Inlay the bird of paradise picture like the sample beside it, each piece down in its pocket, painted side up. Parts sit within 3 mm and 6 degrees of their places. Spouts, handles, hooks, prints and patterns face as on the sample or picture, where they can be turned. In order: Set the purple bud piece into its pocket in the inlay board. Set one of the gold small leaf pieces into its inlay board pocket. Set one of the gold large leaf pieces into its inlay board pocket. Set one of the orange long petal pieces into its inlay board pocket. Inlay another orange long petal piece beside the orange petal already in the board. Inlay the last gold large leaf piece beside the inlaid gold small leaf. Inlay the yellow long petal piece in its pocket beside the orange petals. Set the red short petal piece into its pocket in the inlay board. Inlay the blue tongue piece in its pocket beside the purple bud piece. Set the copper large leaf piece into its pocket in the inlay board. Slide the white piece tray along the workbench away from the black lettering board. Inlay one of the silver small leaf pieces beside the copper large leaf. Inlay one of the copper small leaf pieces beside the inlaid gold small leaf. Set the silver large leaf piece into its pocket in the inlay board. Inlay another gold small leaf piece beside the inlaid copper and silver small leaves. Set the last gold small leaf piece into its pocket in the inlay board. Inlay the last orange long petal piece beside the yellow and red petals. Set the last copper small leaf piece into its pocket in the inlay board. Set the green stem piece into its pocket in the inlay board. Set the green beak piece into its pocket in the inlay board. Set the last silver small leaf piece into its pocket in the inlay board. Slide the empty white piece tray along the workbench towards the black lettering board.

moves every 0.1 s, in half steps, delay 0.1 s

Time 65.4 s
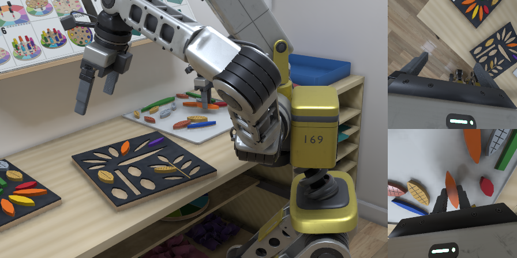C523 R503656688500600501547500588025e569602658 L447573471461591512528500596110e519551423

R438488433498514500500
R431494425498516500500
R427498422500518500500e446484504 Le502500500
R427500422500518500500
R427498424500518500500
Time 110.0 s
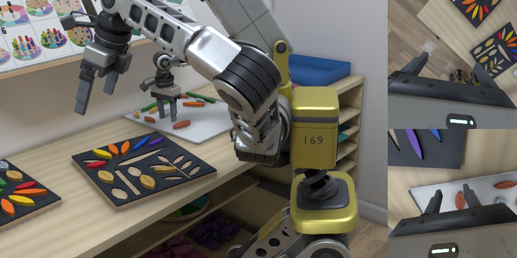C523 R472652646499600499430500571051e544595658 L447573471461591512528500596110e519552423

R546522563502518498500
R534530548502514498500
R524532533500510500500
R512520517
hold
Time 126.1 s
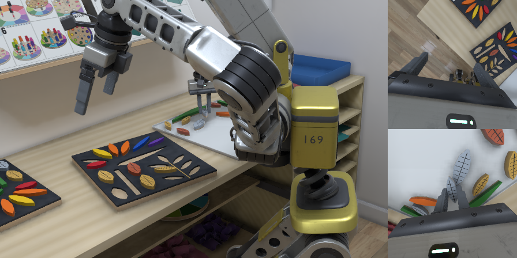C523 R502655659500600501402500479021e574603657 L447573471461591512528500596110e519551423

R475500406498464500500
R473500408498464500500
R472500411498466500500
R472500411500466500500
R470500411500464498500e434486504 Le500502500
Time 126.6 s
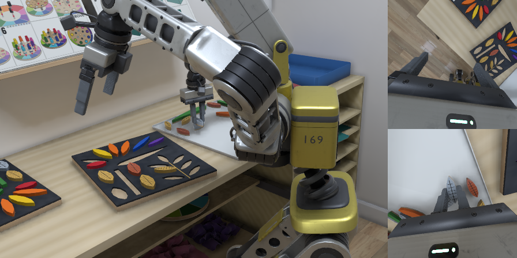C523 R494655633500600500414500448021e562602659 L447573471461591512528500596110e519551423

R470500413500464500500e428480500
R468498415500466500500
R466500417498466500500
R464502418498464500500
R464500418498464500500
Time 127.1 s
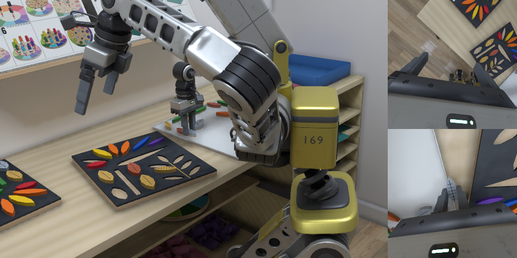C523 R485655610500600500436500423021e540597657 L447572471461591512528500596110e519552423

R465500420500464500500
R463500422500466500500
R459500422498466500500e417488461
R459500422498464500500e420484455
R459500424500464502500e424492450
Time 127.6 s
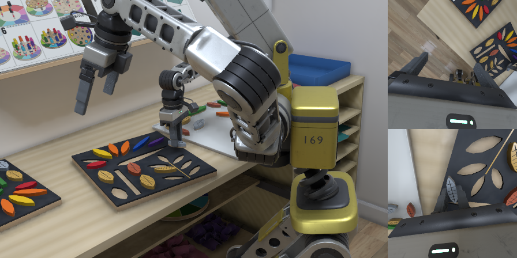C523 R476655591501600500462500407021e516594647 L447573471461591512528500596110e519552423

R458500428500466502500e430498448
R460502434500468500500
R463502442498472500500
R473504457498478500500
R481504472500486500500
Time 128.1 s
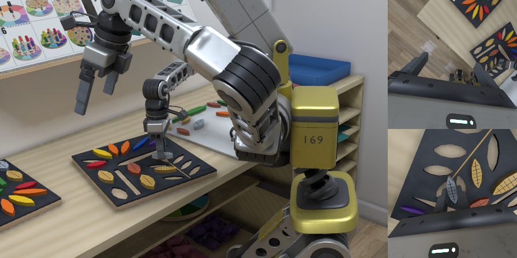C523 R465656572500600500493500400021e501594634 L447573471461591512528500596110e519552423

R490502487
R498500496500498502500
hold
hold
hold
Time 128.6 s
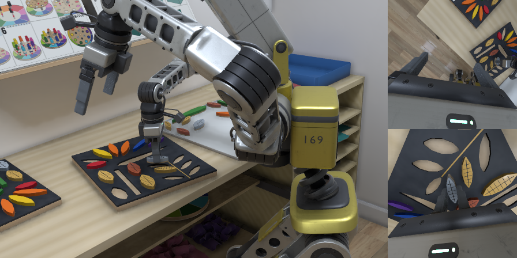C523 R464656570500600500496500400021e499595633 L447573471461591512528500596110e519552423

hold
R500510500
R500518500500500498500
R500518500
R498514500
R500512500
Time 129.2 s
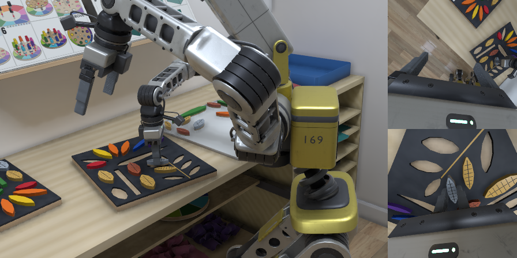C523 R464659570501600500496500400021e499596632 L447573471461591512528500596110e519552423

R500510500
R500506500
hold
hold
R500502500500500500510
R500502500500500500508
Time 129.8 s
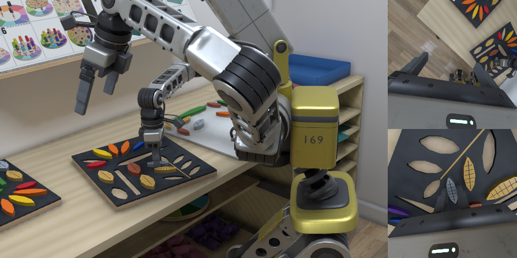C523 R464660570501600500496500400029e499597632 L447573471461591512528500596110e519552423

hold
hold
R500490500
R500472500
R503462510500504500500
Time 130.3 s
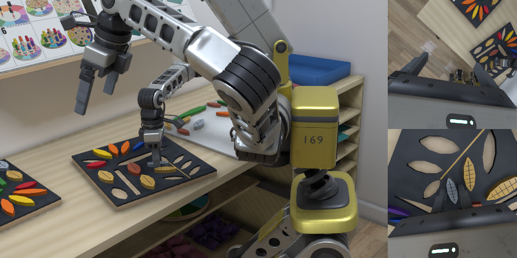C523 R464659570501600500496500400029e499596632 L447573471461591512528500596110e519552423

R507464525500508500500
R511470547500514500504
R518478570500520500500
R522486586500526500500e567492557
R525494596500530500500
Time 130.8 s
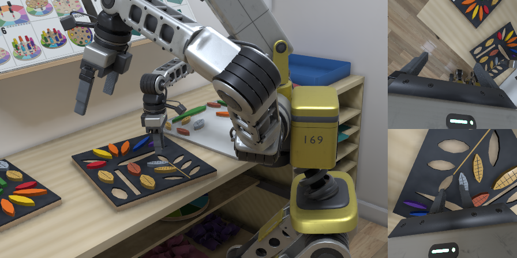C523 R467651582500600500483500401033e511593643 L447573471461591512528500596110e519552423

R526498600500530500500
R526500600500530500500
R526500600502530500500
R526500600502530500500
R526504602500530500500
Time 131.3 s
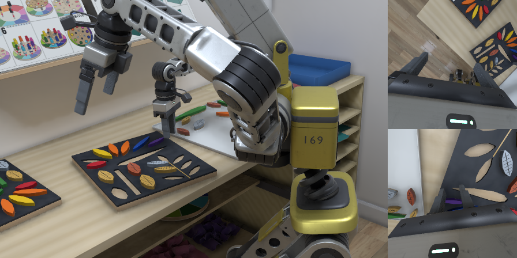C523 R474650609500600500456500410033e533596655 L447573471461591512528500596110e519552423

R528508601500530500500
R525514596502530498500e562510513
R522518586502528500500e553506508
R518524570500522500500
R514532553500514500500
